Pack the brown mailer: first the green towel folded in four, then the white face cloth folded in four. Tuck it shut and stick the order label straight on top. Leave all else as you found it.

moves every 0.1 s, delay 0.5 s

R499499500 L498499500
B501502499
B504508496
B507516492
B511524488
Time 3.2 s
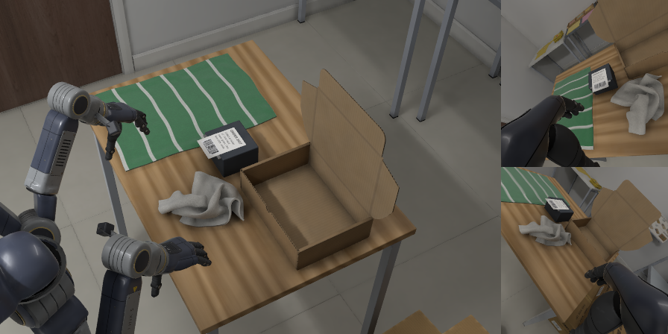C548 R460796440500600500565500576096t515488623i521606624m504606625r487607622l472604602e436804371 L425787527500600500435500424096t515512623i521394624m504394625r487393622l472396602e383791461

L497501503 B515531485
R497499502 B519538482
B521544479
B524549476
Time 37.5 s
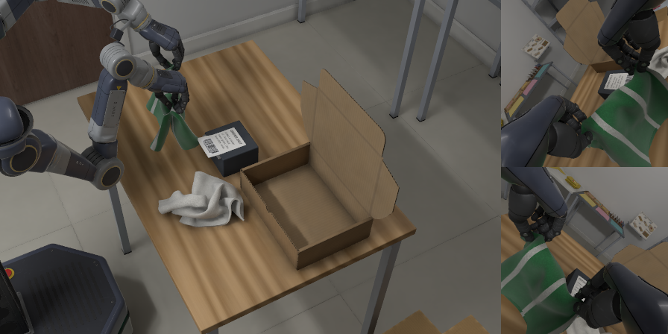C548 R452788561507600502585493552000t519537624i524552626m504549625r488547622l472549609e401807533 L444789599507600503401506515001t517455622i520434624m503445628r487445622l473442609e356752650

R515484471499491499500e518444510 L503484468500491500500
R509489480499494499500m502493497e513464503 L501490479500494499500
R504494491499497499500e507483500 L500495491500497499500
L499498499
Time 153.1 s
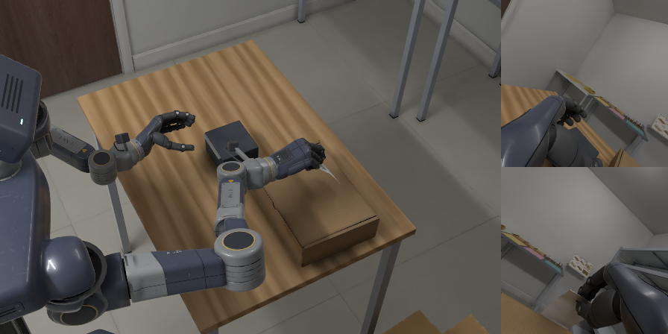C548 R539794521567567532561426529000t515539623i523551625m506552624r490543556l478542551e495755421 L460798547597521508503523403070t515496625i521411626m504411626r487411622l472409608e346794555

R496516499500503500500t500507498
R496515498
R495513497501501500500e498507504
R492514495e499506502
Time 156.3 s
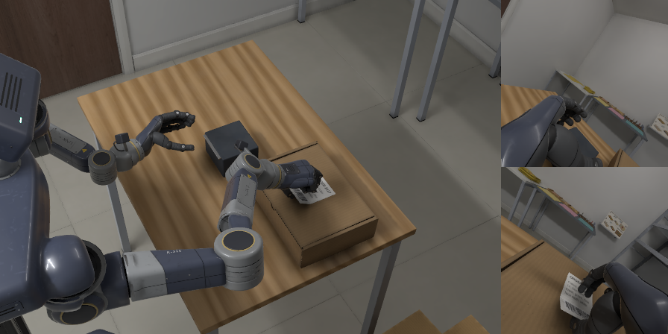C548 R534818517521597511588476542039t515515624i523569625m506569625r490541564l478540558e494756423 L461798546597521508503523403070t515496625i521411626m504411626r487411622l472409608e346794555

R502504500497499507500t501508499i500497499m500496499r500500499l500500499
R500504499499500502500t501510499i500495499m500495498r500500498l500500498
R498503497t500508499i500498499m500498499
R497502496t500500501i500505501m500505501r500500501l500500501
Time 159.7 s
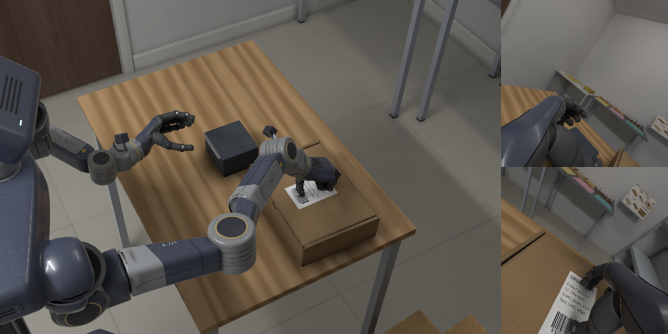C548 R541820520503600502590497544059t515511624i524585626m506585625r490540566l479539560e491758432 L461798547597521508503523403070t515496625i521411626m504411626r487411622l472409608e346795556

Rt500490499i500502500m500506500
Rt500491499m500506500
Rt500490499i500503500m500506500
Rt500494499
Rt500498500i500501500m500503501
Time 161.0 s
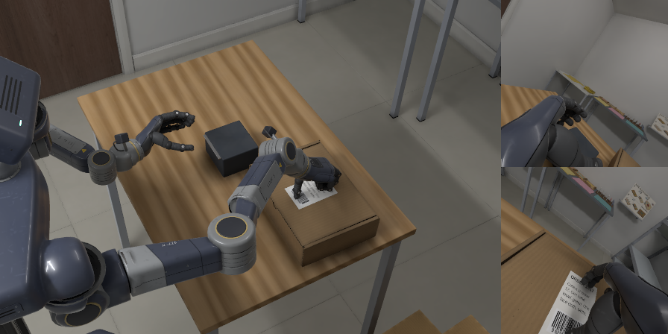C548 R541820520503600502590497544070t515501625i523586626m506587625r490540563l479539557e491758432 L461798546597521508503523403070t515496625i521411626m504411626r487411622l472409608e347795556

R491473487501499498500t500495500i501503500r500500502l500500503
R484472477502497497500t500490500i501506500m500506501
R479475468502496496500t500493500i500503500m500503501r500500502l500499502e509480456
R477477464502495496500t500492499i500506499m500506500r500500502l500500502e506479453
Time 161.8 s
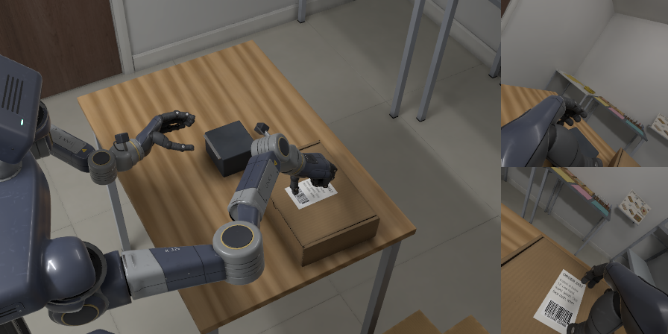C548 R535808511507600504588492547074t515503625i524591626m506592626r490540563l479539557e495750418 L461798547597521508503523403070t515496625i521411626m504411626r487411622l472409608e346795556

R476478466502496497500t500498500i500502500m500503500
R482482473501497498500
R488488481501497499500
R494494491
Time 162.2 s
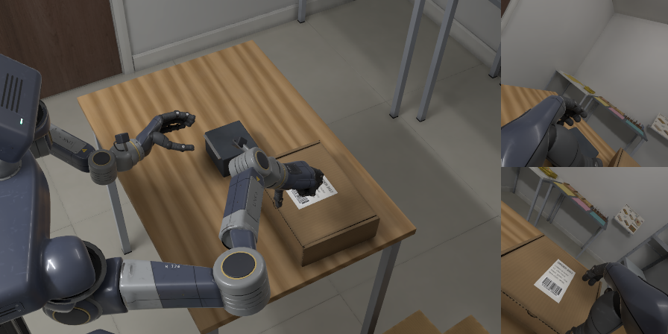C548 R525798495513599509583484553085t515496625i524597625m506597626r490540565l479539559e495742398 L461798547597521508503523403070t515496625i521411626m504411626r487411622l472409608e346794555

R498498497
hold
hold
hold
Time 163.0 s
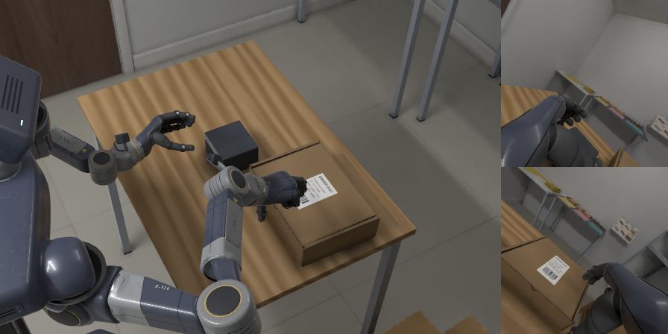C548 R517790483516598512579480557090t515494625i524599625m506599626r490540566l479539559e491737382 L461798547597521508503523403070t515496625i521411626m504411626r487411622l472409608e347795556

hold
hold
hold
hold
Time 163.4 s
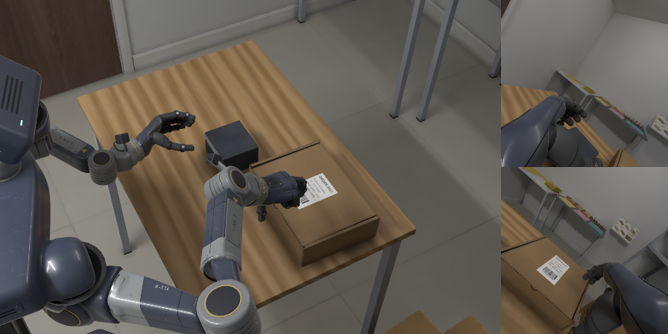C548 R517790483516598512579480557090t515494625i524599625m506599626r490540566l479539559e491737382 L461798546597521508503523403070t515496625i521411626m504411626r487411622l472409608e347795556

hold
hold
hold
hold
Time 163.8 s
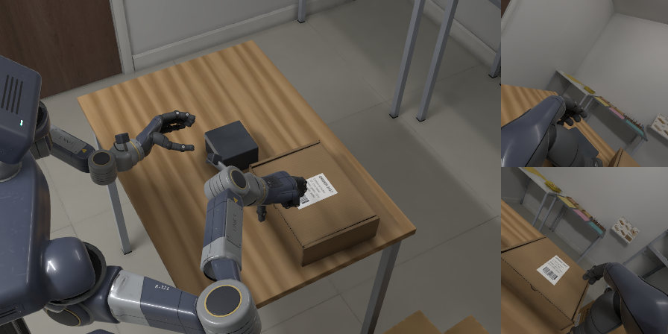C548 R517790483516598512579480557090t515494625i524599625m506599626r490540566l479539559e491737382 L461798546597521508503523403070t515496625i521411626m504411626r487411622l472409608e347795556

done
